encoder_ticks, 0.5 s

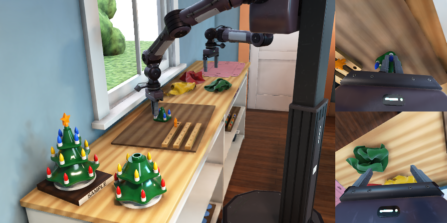R joints 29 6 14 63 -35 -93 20, 581 -311 165, 0 0 -100, 0 100 0, 110. L joints 64 26 -106 46 -55 1 2, 545 262 54, 0 0 -100, 92 -38 0, 12. Torso joints 889. Base. Camera -494 1368 626, 61 -71 -35, -77 -64 -4
2377,2115,2209,2768,1652,989,2270,110,2779,2339,846,2574,1426,2056,2068,12,889,0,0,2048

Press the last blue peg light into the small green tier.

2380,2116,2207,2763,1654,990,2270,110,2770,2323,844,2544,1432,2064,2059,0,889,0,0,2048
